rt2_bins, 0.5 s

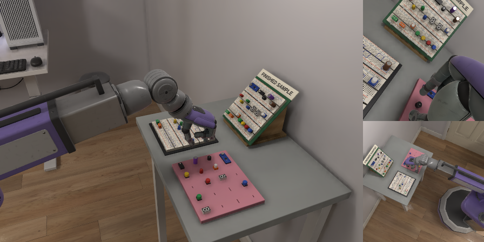R 687 263 873, 0 0 -100, 96 28 0, 11, tips 15 27 122, 15 69 123, 7 36 86, -8 31 78, -19 32 70. Camera 597 -387 1379, 5 83 -56, 100 -7 -1

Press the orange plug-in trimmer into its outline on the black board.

0 156 91 112 127 127 128 224 128 128 128 128 128 128 128 128 128 128 128 128 128 128 128
